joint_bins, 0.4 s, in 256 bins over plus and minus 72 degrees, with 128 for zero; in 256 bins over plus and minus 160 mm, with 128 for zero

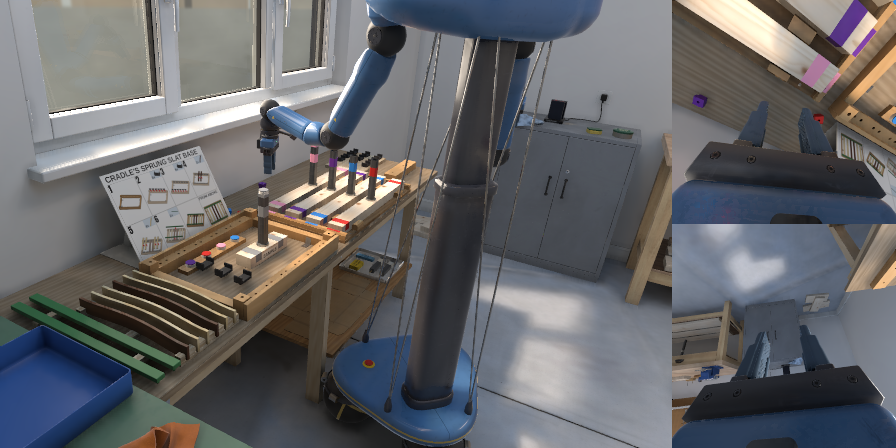R joints 40 1 140 0 -106 0, 386 -473 363, 44 -38 -81, 65 76 0, 44. L joints 31 21 79 0 -101 34, 494 466 154, 0 -1 -100, -91 41 0, 44. Torso joints 790. Base. Camera -1358 804 790, 86 -29 -41, -29 -96 7

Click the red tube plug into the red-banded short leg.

128 128 128 128 128 128 118 147 132 105 128 147 124 119 128 128 128 128
